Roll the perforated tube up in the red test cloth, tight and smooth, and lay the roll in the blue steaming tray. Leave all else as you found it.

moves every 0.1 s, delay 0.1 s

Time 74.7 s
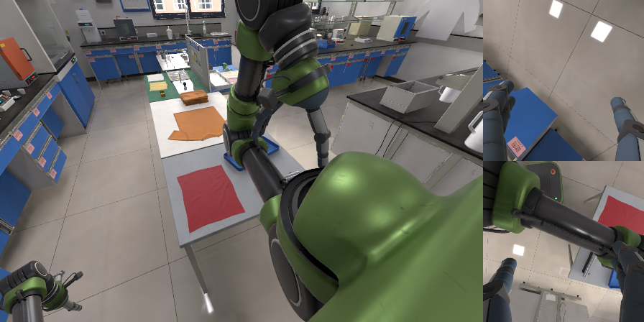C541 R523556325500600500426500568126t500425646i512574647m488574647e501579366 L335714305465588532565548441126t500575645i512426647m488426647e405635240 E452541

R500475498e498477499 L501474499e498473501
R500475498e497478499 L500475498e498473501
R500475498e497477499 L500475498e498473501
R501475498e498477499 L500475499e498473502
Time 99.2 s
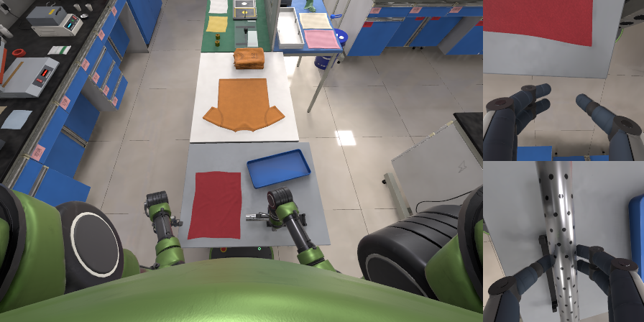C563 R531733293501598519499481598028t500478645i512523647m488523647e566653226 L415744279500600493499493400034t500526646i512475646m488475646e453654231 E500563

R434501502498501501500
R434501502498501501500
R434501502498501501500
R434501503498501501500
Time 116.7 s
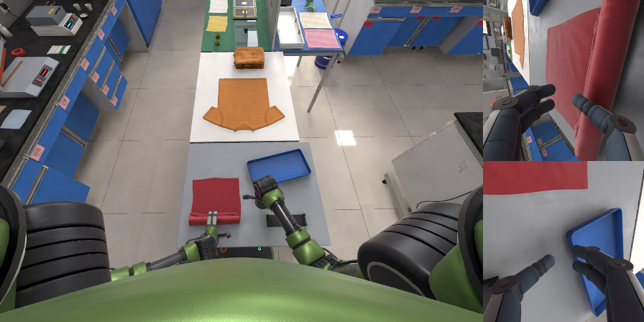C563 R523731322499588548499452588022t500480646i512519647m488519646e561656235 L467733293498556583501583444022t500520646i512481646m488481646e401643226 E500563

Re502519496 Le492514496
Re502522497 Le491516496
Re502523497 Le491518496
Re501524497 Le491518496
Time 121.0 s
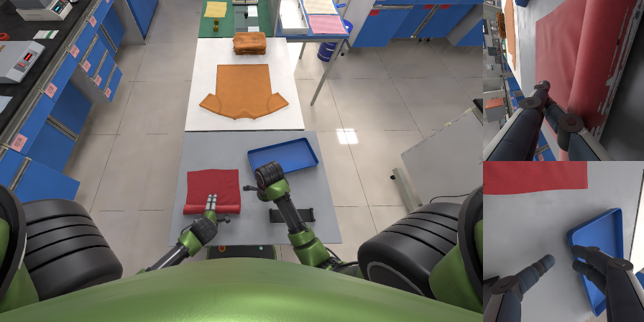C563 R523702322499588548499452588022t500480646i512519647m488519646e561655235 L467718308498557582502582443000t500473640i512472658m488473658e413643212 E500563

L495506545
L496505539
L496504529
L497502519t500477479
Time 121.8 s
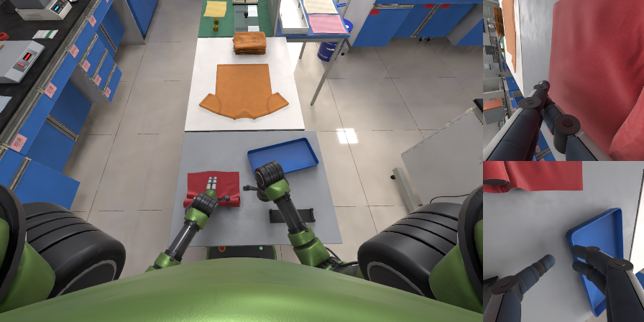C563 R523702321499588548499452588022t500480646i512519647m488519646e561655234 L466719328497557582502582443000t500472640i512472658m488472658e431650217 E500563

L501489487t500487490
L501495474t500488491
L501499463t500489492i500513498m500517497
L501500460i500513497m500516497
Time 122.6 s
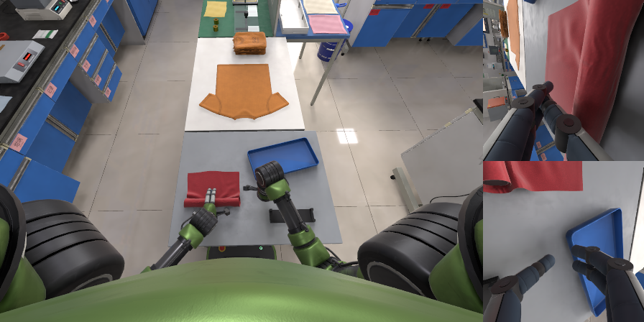C563 R523702322499588548499452588022t500480646i512519647m488519646e561655234 L466715311497556583502583444000t500474640i512477656m488476657e415644211 E500563

Lm500513499
Li500509499m500514499
Lt500490491i500508499m500513498
L500502499i500508500
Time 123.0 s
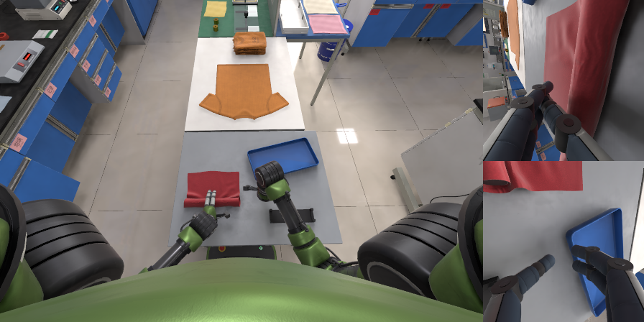C563 R523702322499588548499452588022t500480646i512519647m488519646e561655234 L466715310497556583502583444000t500474641i512477656m488474658e415644210 E500563

L500507497t500490492m500512498
L500512496t500488489
L500513497t500487488i500506500
L499511500t500488489
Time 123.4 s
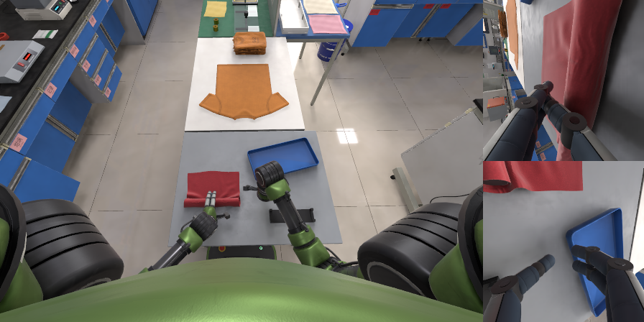C563 R523702322499588548499452588022t500480646i512519647m488519646e561655234 L466717309497556583502583444000t500475641i512477657m488476657e415644211 E500563

L499509506t500487490m500512499
L499509516t500486489
L498508532t500485488m500514498
L497507546t500484487m500514498
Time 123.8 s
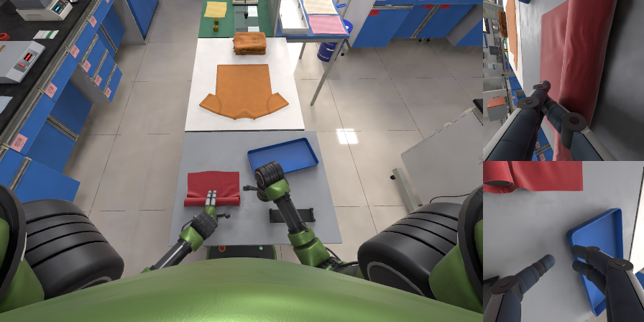C563 R523702322499588548499452588022t500480646i512519647m488519646e561655235 L466718313497556583502583444000t500472639i512472658m488473658e420646212 E500563

L496507557t500483485
L496507561t500482484m500515498
L495507559t500481483i500511499
L495506549t500479481m500516498
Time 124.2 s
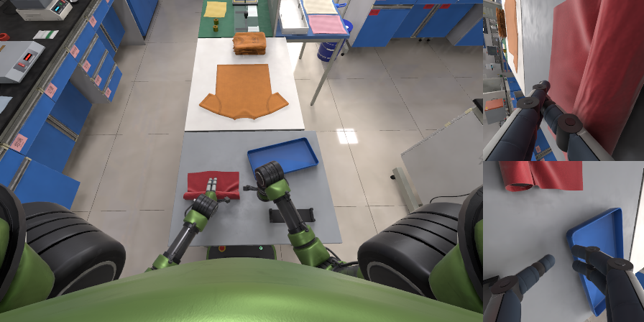C563 R523702322499588548499452588022t500480646i512519647m488519646e561655234 L466719329497557582502582443000t500472639i512472658m488474657e431651218 E500563

L496505535t500478480
L498503522t500477479i500511499
L499498511
L500493504
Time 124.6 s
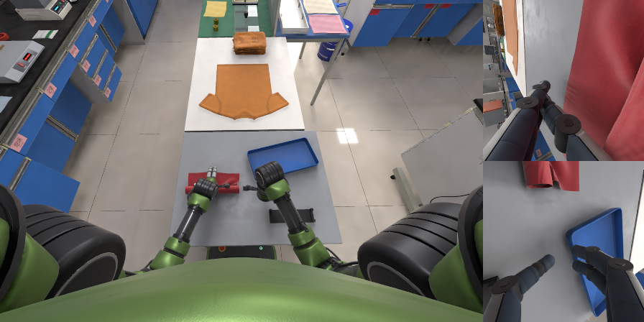C563 R523702321499588548499452588022t500480646i512519647m488519646e561655234 L465719343497558581502581442000t500472639i512473658m488474657e438654228 E500563

L500487502t500477479
L501485497t500483485
L501489487t500488491i500512499
L501495474t500490492
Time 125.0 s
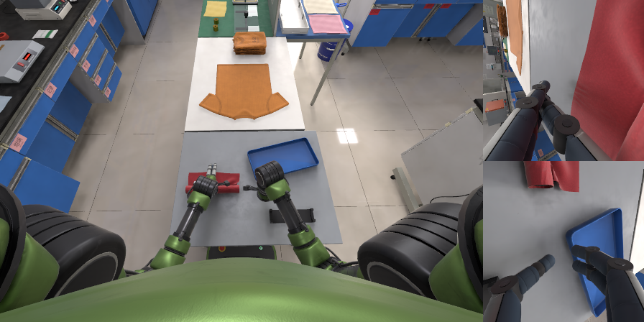C563 R523702321499588547499453588022t500480646i512519647m488519646e561655234 L465716344497556582502583444000t500471639i512472658m488474658e439654228 E500563

L501499463t500490492i500511498m500515497
L501499459t500490492i500510498
L501500463t500489492i500508497
L501500472i500508497m500513496
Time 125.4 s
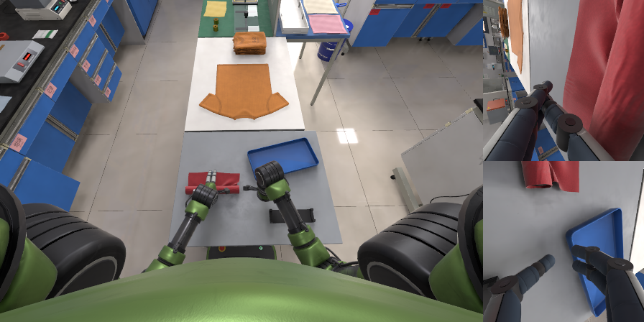C563 R523702322499588548499452588022t500480646i512519647m488519646e561655234 L466715332497556583502583444000t500474640i512476657m488477657e431650218 E500563

L501500484i500509498m500514496
Lt500492494m500511497
Lt500493495m500510497
Li500509500
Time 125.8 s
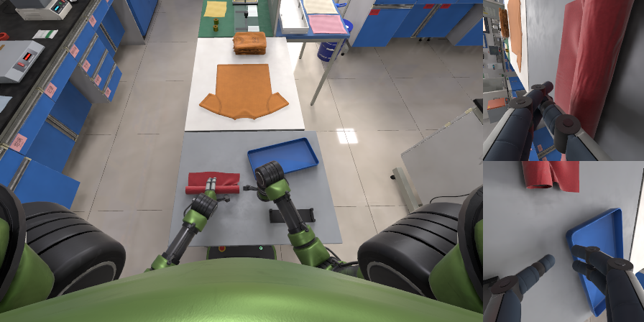C563 R523702322499588548499452588022t500480646i512519647m488519646e561655234 L466715326497556583502583444000t500473640i512477656m488478655e429649215 E500563

Lt500492494m500510498
R496500503500502500500 Li500508499
R487502511499507500500 Li500508499m500509499
R477504520497512501500 Li500507498m500509500
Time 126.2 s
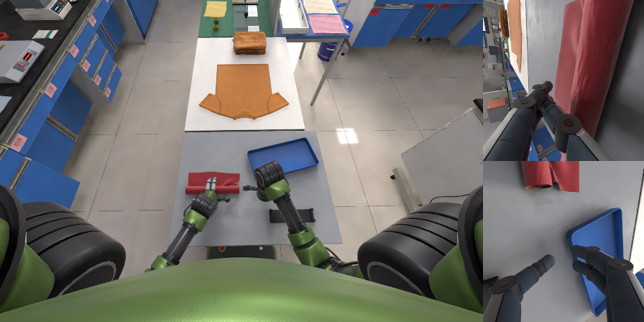C563 R523702322500588547499453588022t500480646i512519647m488519646e561655234 L466715326497556583502583444000t500473640i512476657m488478655e429649215 E500563

R469506527495516502500 Li500508498
R465507531492518502500 Li500507498
R465507532490519502500 Lm500510499
R467507530488518503500 Lt500492495i500507499m500510498
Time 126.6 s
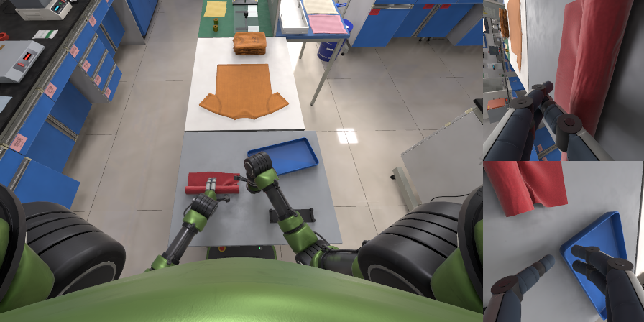C563 R512705331507591541518459589022t500480646i512519647m488519646e552656252 L466715326497556583502583444000t500473640i512477656m488477656e429649215 E500563

R472508526487517504500 Lm500513497
R475512522487516504500 Lt500494496i500506500m500509497
R478518519490516504500
R481523514493514503500 Li500506500m500508498
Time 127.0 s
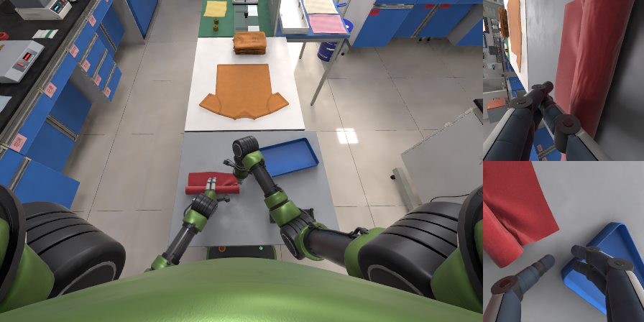C563 R502709340511597524538474589022t500480646i512519647m488519646e543652268 L466715326497556583502583444000t500473640i512476656m488478655e429649215 E500563

R487524509497510502500 Li500506500m500508499
R493519504 Lt500494495m500508500
R498511500500502501500
R500504499 Lt500495496m500508500
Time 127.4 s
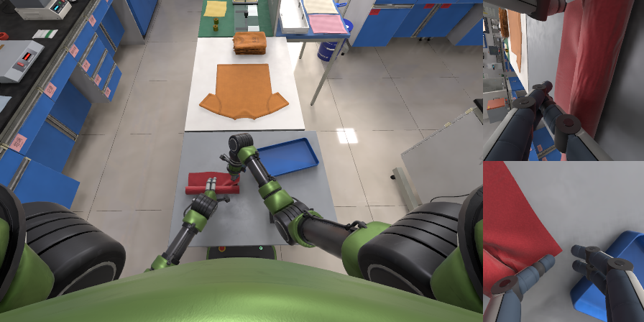C563 R497717343511598518548479585022t500480646i512519647m488519646e541651273 L466715326497556583502583444000t500473640i512476657m488478656e429649215 E500563

Lt500494495i500506499
Lt500492493m500509500
Lt500493493m500511499
R500501499 Li500505500m500509499
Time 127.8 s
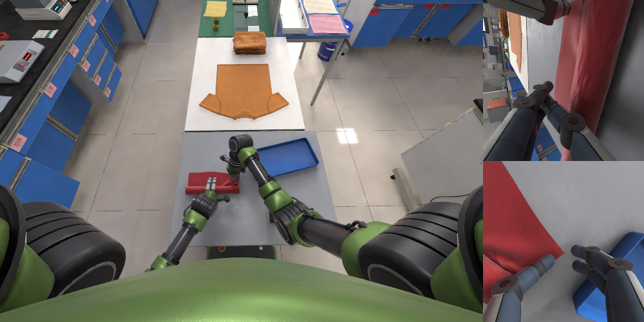C563 R497717344511598518549479585022t500480646i512519647m488519646e541651273 L466715326497556583502583444000t500474640i512477657m488477657e429649215 E500563

R500503499 Lt500492494i500505500
R501504499 Lm500508498
R501502499 Li500504500
hold
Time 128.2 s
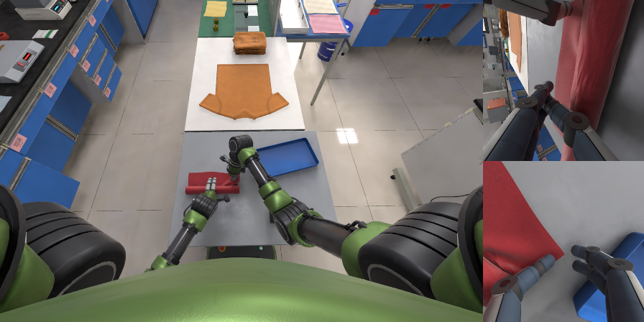C563 R497718344511598518549479585022t500480646i512519647m488519646e541651273 L466715326497556583502583444000t500475640i512477657m488478657e429649215 E500563

R500500499 Lm500509498
Li500504500m500510498
R500500501 Lm500507500
R500500503 Li500505499
R500500505 Lt500492494i500508498
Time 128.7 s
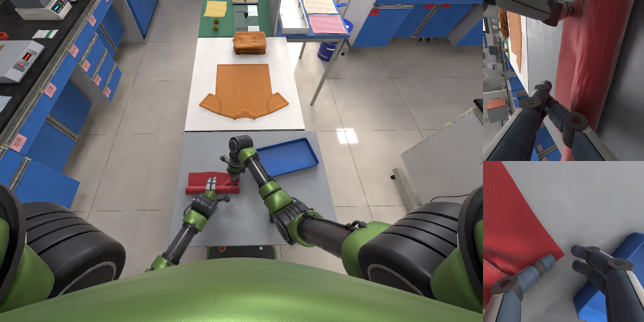C563 R497719344511598518549479585022t500480646i512519647m488519646e541651273 L466715326497556583502583444000t500475640i512474658m488479657e429649215 E500563

R499500506 Li500506498
R499500506
R499500505 Lt500491495i500505500m500508498
R500499504 Li500506500
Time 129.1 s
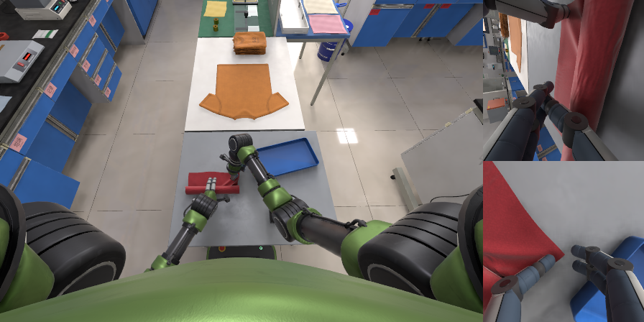C563 R497719346511598518549479585022t500480646i512519647m488519646e540650275 L466715326497556583502583444000t500475640i512477656m488477657e429649215 E500563

R500499503t500500499 Li500505500
Lt500493495i500505500m500509497
Lt500495496m500510497
Rt500500501 Lm500508498
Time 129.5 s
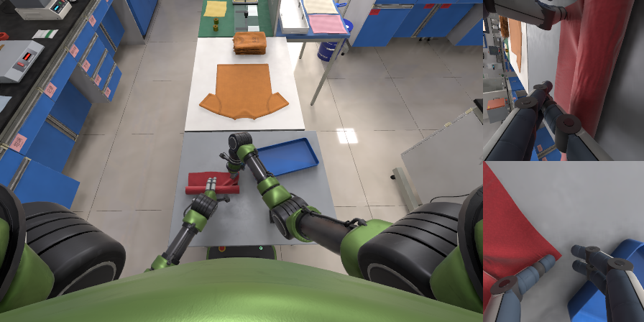C563 R497719347511598518549479585022t500480645i512519647m488519646e539649276 L466715326497556583502583444000t500474641i512475658m488479656e429649215 E500563

Rt500500501 Lt500493495i500505499m500507499
Lm500506500
Li500505498m500507500
R500500499 Li500506498m500508500
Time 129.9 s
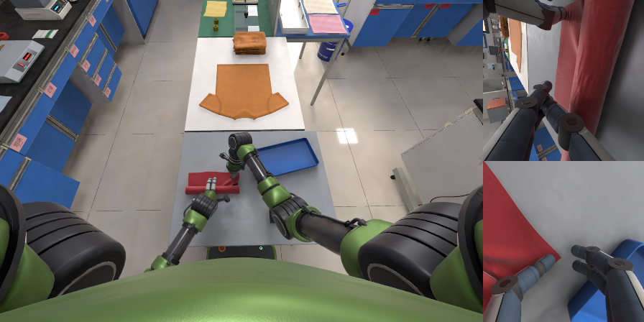C563 R497719347511598518549479585022t500480646i512519647m488519646e539649276 L466715326497556583502583444000t500474640i512475657m488478656e429649215 E500563

R501501499 Li500506499
R500502499 Li500506499m500510499
R500502501 Li500506500m500509499
R500502502t500499500 Lm500509498
R500501504 Li500507500
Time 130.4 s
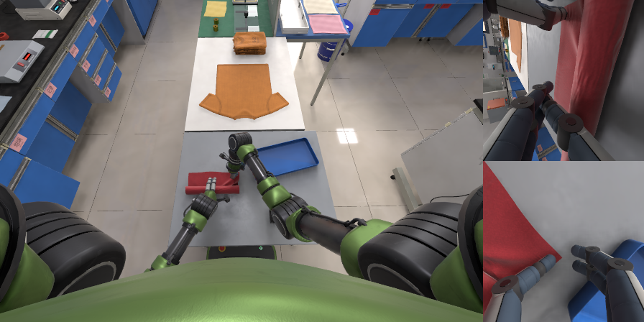C563 R496719348511598518549479585021t500481645i512519647m488519646e539649277 L466715326497556583502583444000t500474641i512477657m488477657e429649215 E500563

R499501505 Li500505500
R499501505t500498501 Lm500510497
R499500504t500497501 Li500505500m500508498
R500497502 Lm500507499
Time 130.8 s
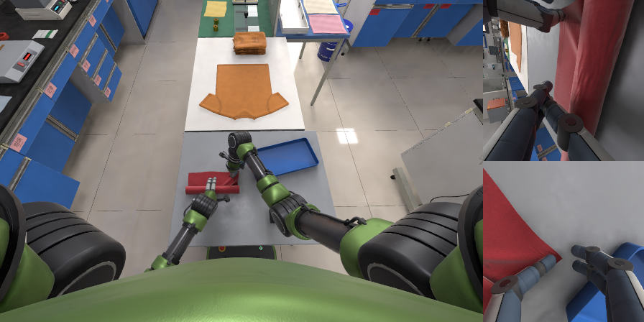C563 R496719349511598518549479585021t500481645i512519647m488519646e538648279 L466715326497556583502583444000t500474641i512475657m488479656e429649215 E500563

R502491499501499500500 Lt500493494i500506499m500507500
R506479494501497500500 Li500505499
R510471487502494499500t500501500 Lt500493495m500508500
R515470480504489498500 Lt500492494i500505498m500510499
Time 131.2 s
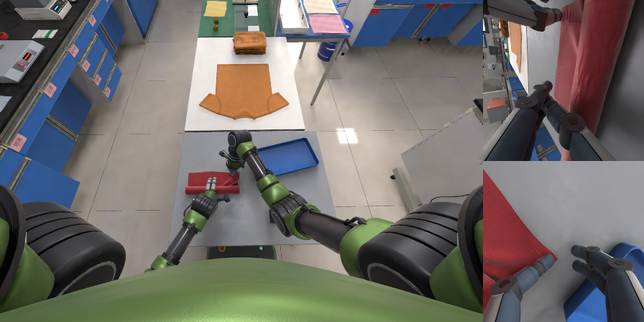C563 R497715348510598519547478586023t500479646i512519647m488519646e540649275 L466715326497556583502583444000t500474640i512476657m488478657e429649215 E500563

R519477475507485497500 Lt500491493i500505499m500508499
R522484473510484496500 Lt500491494i500506499m500508498
R525488472512485496500 Lt500491493
R529491469513485497500 Lt500491494i500506500m500508498
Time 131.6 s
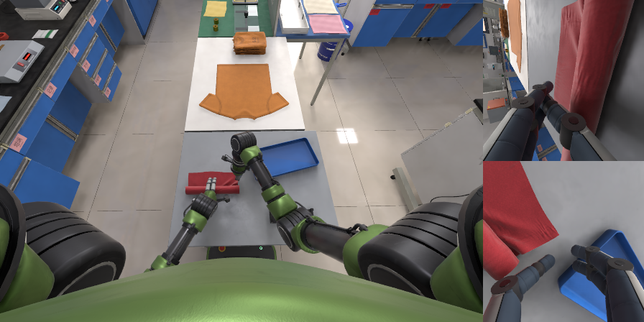C563 R503707341509595530531469590022t500480646i512519647m488519646e546654262 L466715326497556583502583444000t500474640i512477657m488478657e429649215 E500563

R534492466512484498500 Lt500493495i500507500m500510497
R537493463510482498500 Li500506501m500508498
R537493464508482498500 Li500505500
R534494467506484498500 Lm500507499
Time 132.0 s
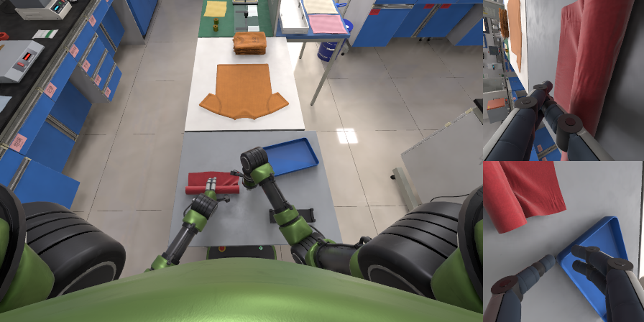C563 R513704331505590543515457589022t500480646i512519647m488519646e554656248 L466715326497556583502583444000t500474641i512475657m488479656e429649215 E500563

R526495474503488498500 Li500505499m500507500
R515497485501493498500 Lt500493495i500506499
R506499494500497499500 Li500506498
R501500499 Lm500511498
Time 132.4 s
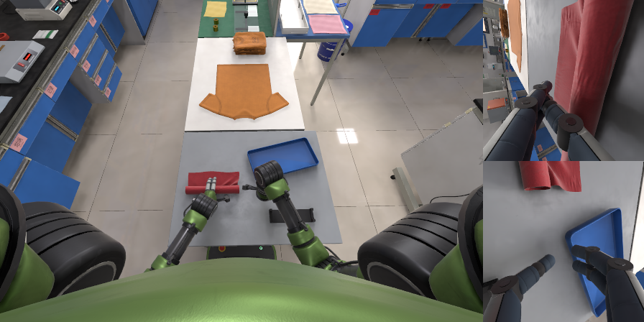C563 R523702322499588548499452588022t500480646i512519647m488519646e561655234 L466715326497556583502583444000t500474640i512475657m488478657e429649215 E500563

Li500506499m500510498
Li500507499
L500502499i500506500m500510497
L500507498m500507498
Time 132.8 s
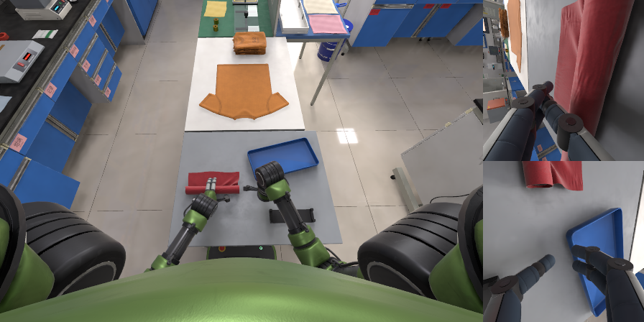C563 R523703321499588548498452588022t500480646i512519647m488519646e561655234 L466715326497556583502583444000t500474640i512477656m488479656e429649215 E500563

L500512497i500507500
L499513498i500506500
L499511501i500505500m500507499
L498507507t500491493i500507500m500508499
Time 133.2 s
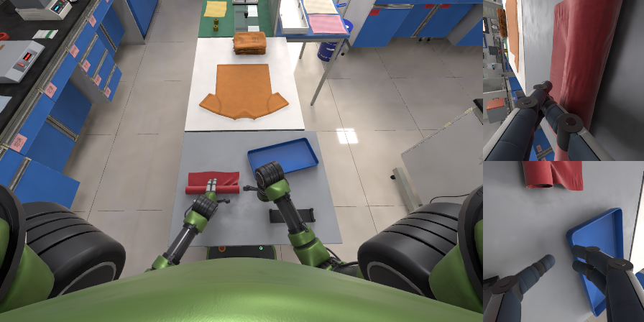C563 R523703321499588548498452588022t500480646i512519647m488519646e561655234 L466718326497556583502583444000t500473640i512475658m488479656e429649216 E500563

L498506515t500489492
L498506529t500488490m500510499
L497506544t500486488i500511499m500511499
L497505554t500485487i500512499
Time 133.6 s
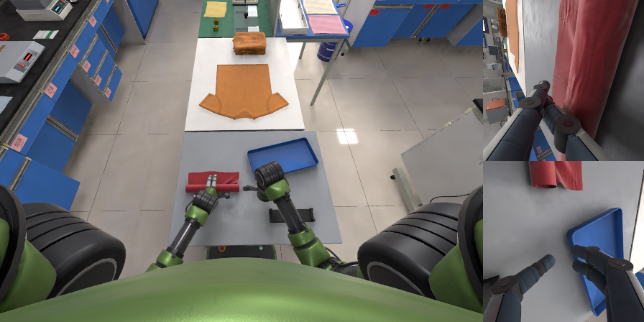C563 R523703322499588548499452588022t500480646i512519647m488519646e561655234 L465719335497556583502583444000t500472639i512472658m488477656e435652222 E500563

L496506558t500483485i500511499m500513499
L496507556t500481483m500516498
L496506548t500479481m500514499
L497505534t500478479i500511499
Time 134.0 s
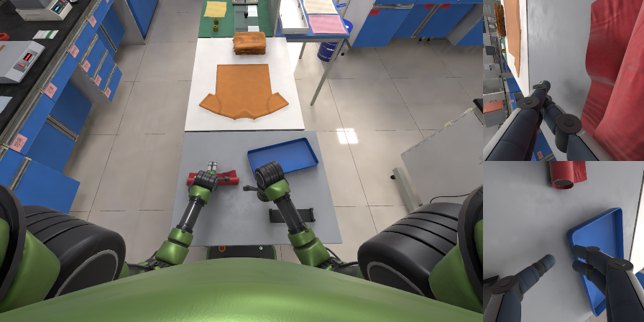C563 R523703321499588548499452588022t500480646i512519647m488519646e561655234 L465719354497558582502582442000t500472639i512473658m488476657e442655238 E500563

L498503521t500476478m500514498
L499499510t500475476
L500493504t500474475i500511499m500513498
L500487501t500474474m500516498
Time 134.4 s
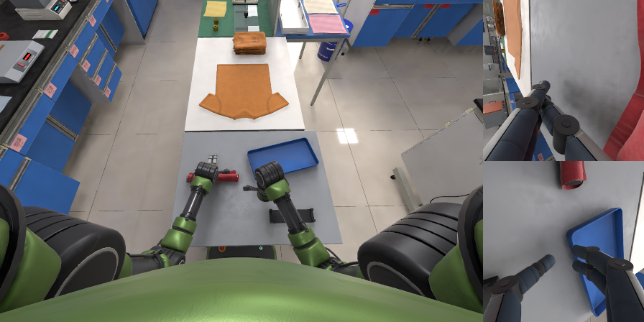C563 R523703321499588547498453588022t500480646i512519647m488519646e561655234 L464719360497558582502582443000t500470638i512472658m488474657e444656242 E500563

L501484494t500477478
L501488478t500487490
L501495464t500490493m500516498
L501499456t500492494m500515498
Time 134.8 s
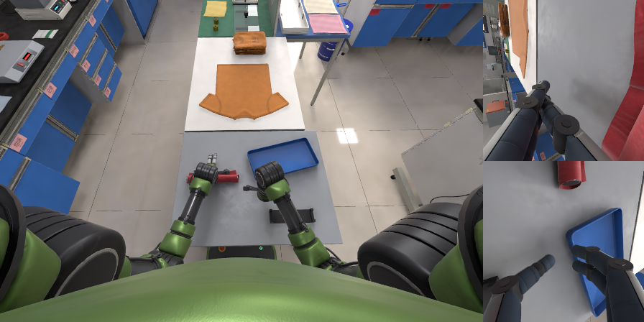C563 R523703321499588547499453588022t500480646i512519647m488519646e561655233 L465715356497556582502583444000t500471639i512472658m488475658e443656239 E500563

L501500462i500511498m500514497
L501500476t500491494
Li500509497m500512497
Lt500492494m500511497
